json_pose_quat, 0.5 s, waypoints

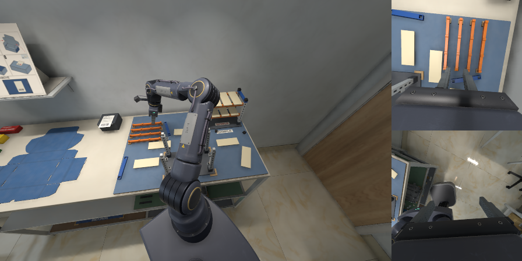R 390 -296 396, 0 0 -100, 0 -100 0, 110. L 164 684 162, -23 12 -97, 50 87 -1, 30. Base. Head 53 49. Camera 19 63 725, 40 52 -75, 80 -61 0
{"right": {"position": [0.390, -0.296, 0.396], "rotation": [0.001, -1.000, 0.000, 0.001], "gripper": 0.110}, "left": {"position": [0.164, 0.684, 0.162], "rotation": [0.128, -0.255, -0.958, -0.028], "gripper": 0.030}, "base": [0.000, 0.000, 0.000], "head": [0.921, 0.850]}

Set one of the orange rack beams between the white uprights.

{"right": {"position": [0.390, -0.295, 0.396]}, "left": {"position": [0.155, 0.810, 0.078], "rotation": [-0.001, -0.257, -0.966, 0.000]}, "head": [0.918, 0.849]}
